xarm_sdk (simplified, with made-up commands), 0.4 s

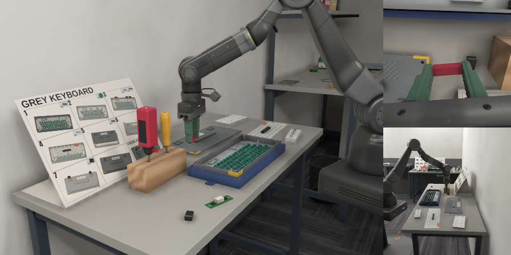R 496 363 82, 1 0 -100, -39 92 0, 39. Base. Camera -374 1085 448, 74 -61 -28, -64 -77 -2
arm.set_servo_cartesian([495.7, 362.6, 82.2, -179.9, 0.4, -157.3])
arm.set_gripper_position(300)
base.move(0.0, 0.0, 0.0)

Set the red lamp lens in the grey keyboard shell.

arm.set_servo_cartesian([406.5, 362.0, 66.2, -179.8, 0.0, -163.7])
arm.set_gripper_position(263)
base.move(-0.1, 0.0, 0.0)
